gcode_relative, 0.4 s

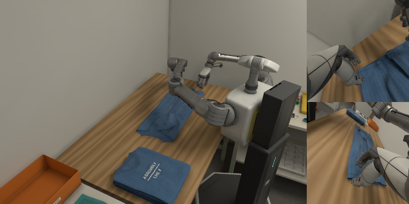R 579 -274 74, -1 5 -100, -12 99 5, 47, tips 13 19 134, 25 82 135, 6 83 135, -11 83 131. L 761 -170 70, -2 5 -100, -43 90 5, 46, tips 14 -20 134, 25 -82 136, 7 -82 135, -11 -83 132. Base. Camera -542 1205 1073, 64 -55 -54, -65 -76 -1

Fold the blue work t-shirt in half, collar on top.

T1 G91 G1 X3.3 Y11.3 Z-10.6 A0.6 B-0.1 C7.3 S47.2
T2 G91 G1 X1.5 Y-3.2 Z-9.9 A0.6 B0.1 C-0.3 S46.3
